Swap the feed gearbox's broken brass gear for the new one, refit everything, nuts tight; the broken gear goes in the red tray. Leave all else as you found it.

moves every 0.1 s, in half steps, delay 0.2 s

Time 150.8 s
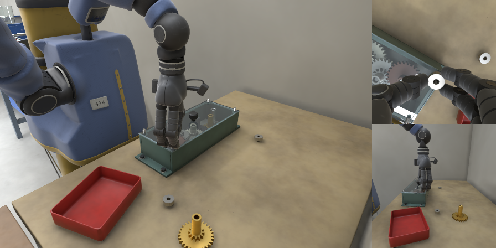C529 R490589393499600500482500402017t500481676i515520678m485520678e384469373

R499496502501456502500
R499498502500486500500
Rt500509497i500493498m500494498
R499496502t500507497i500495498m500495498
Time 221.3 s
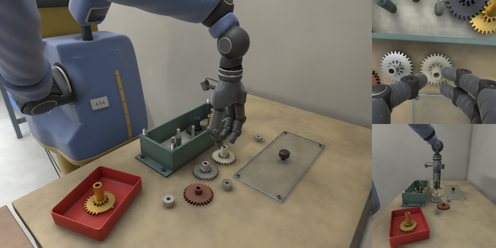C529 R527598405500600500567500574020t500478676i515520678m485520678e424485369

R502526501
R502526501
R501522502t500504500i500496500m500495500
R499514504e505506497
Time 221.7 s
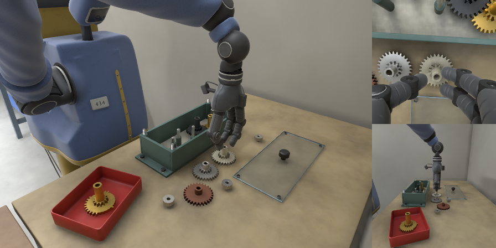C529 R527600405500600500567500574020t500478676i515520678m485520678e426487368

R499508504t500504500m500495500
R501502504t500504500i500496500m500495500
R501502502t500504500i500496500m500495500
Rt500499501i500496501m500495500
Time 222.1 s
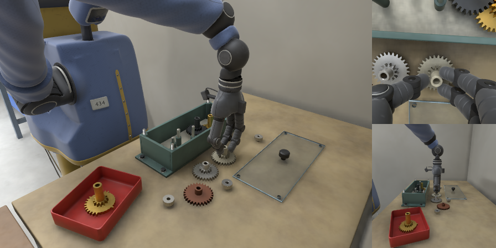C529 R527605405500600500567500574012t500482676i515517678m485516678e427488368

Rt500502499i500499499m500497499
R499500502t500509496i500494497m500494497
Rt500516493i500491495m500490495
Rt500516493i500490496m500489495
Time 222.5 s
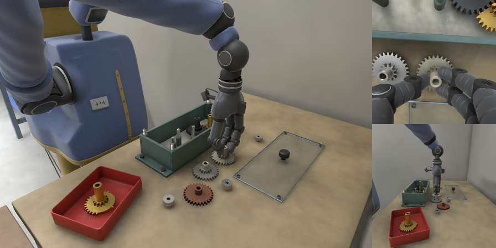C529 R527605405500600500567500574009t500482677i515515678m485513679e427488367

Ri500489496
R501486502
R501464502
R501432504500498500500
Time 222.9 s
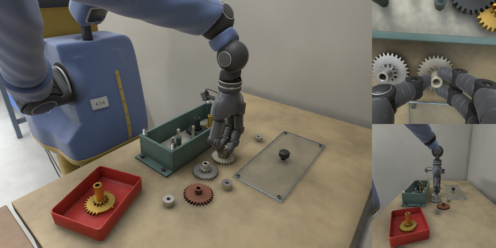C529 R527605405500600500567500574005t500485676i515514677m485512677e427488367

R501404504e476458533
R489394513500498500500e467450540
R471400530
R447428549499496502500
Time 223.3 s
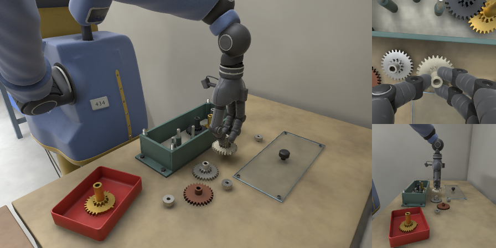C529 R527593405500600500567499574005t500486675i515514677m485512677e423483371

R426460567e452476504
R418492573501498502500e454490489
R420514573500498500500e463502478
R440530555e484510477
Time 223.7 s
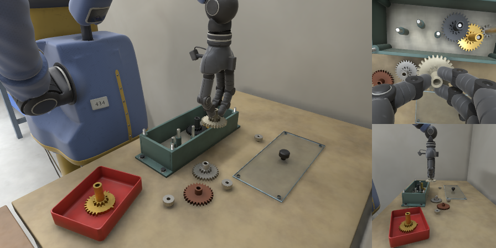C529 R517578414500600500565500576005t500486675i515514677m485512677e413474376

R470542528502498501500e505518478
R492538510
hold
hold
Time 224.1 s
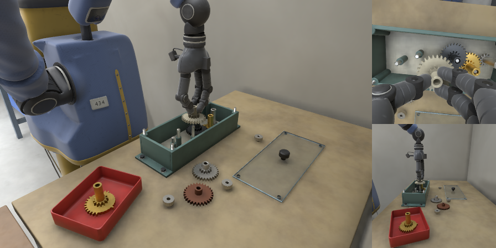C529 R504583425501600499564500577005t500486675i515514677m485512677e408475372

R499496504
hold
R501500502
R501502504500504500500
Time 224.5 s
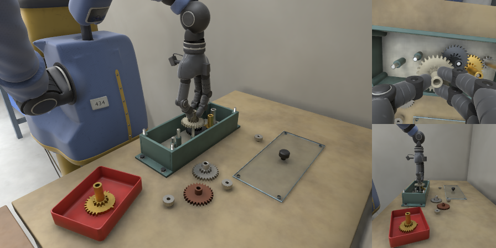C529 R504586425500600500564500577005t500486675i515514677m485512677e409476371

R501504504
R501506504498504501500
R499506504498504501500
R499506504
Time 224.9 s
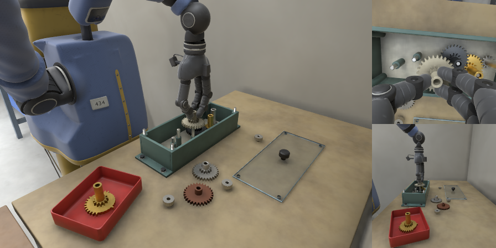C529 R504586425500600501565499576005t500486675i515514677m485512677e410477370

R499506502
R501506502
R501508502
R501508504
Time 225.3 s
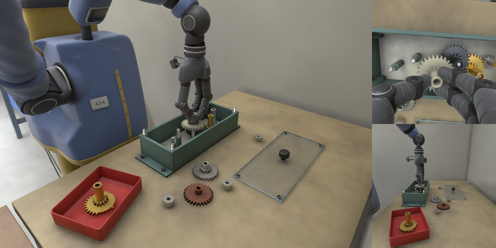C529 R504588425500600500567500575005t500486675i515514677m485512677e411478370

R499508502
R499506502
R501508502
R501508502
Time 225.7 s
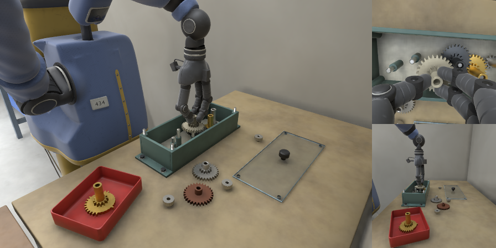C529 R504590425500600500567500575005t500486675i515514677m485512677e412479369

R501508502i500488495
R501506502
R501506502
R501506502
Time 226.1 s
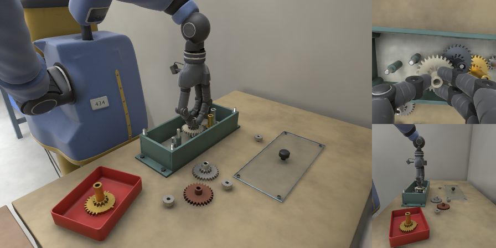C529 R504592425500600500567500575005t500486675i515514677m485512677e413480369

R501508502
R501508502
R501508502
R499508504
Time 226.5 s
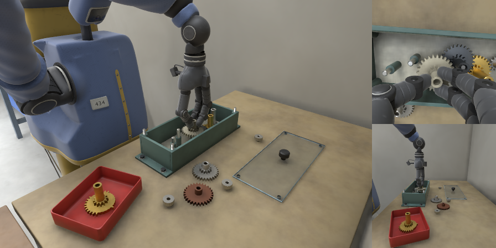C529 R505594425500600500567500575005t500486675i515514677m485512677e413481368

R501510504
R501510502e501504498
R501508502
R501508504
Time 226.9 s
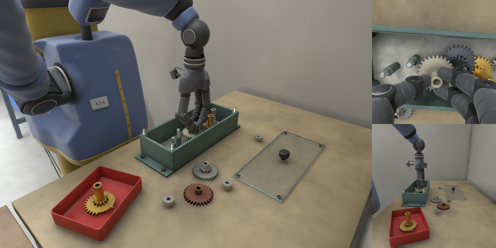C529 R504596425500600500567500575005t500486675i515514677m485511677e414482367

R501508504
hold
R501498502
hold
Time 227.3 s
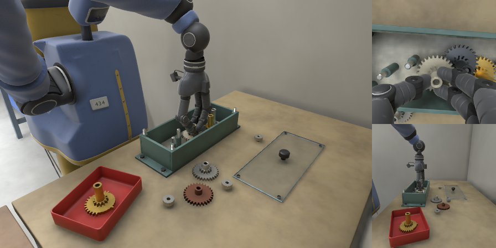C529 R504598425500600500567500575005t500485676i515514677m485511677e415482367

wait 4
R501498504t500509496i500492497m500494498
Rt500502499i500498499m500499499
Rt500499500i500501500m500501500
R501496502t500498500i500503500m500502500
Rt500497500i500504500m500504500
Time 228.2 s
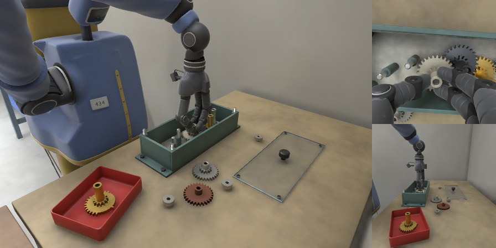C529 R505598425500600500567500575005t500485676i515514677m485511677e415482367

R499494502t500497500i500504500m500504500
R499480502
R500464500m500504500
R505444480t500499500m500504500
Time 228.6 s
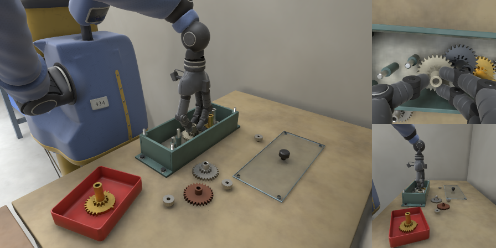C529 R505597425500600500567500575013t500481676i515518677m485515677e415482367

R509436454i500501501e465480507
R515452422500502500500t500498501m500502501e464488497
R520476402e474502488
R523494389e485512481
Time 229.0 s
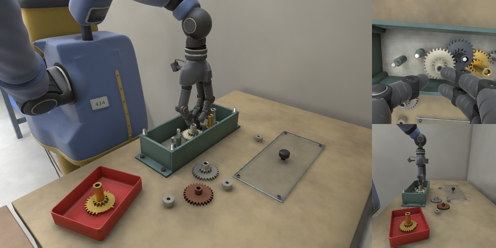C529 R505587420500600500567500575017t500480676i515519677m485519677e409478369

R522506393e491514480
R518532411e503524472
R512558435e512534468
R506566467e517534471
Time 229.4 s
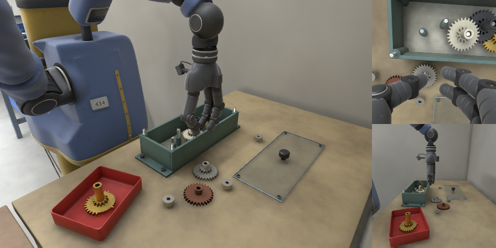C529 R509585401500600501567499574020t500478677i515520678m485520678e405480365

R502556491e515528478
R499528504
R499508504
hold
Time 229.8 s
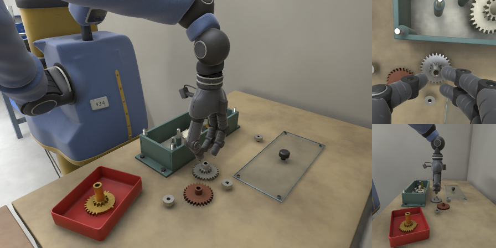C529 R512598389500600501567500574020t500478677i515520678m485520678e408486360

R501498502
R501500502
R502510501
R502522501
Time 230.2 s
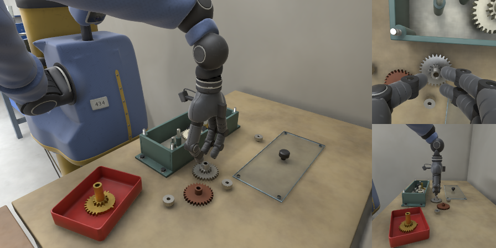C529 R512599389500600500567500574020t500478677i515520678m485520678e408486359

R502528501
R501526502t500505500i500496500m500495500
R499518502t500506500i500495500
R499510502t500506500i500495500m500494500
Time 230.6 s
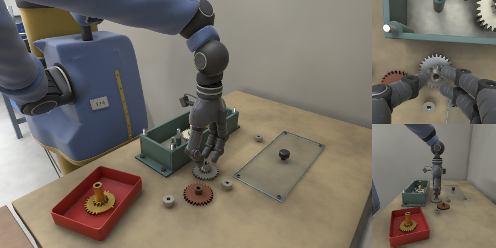C529 R512603389500600500567500574020t500478677i515520678m485520678e409489358

R501504502t500506500i500495500m500494500
R501502502t500501500i500501500m500494500
R501502502t500504498i500497499m500498499
Rt500510495i500492497m500494497
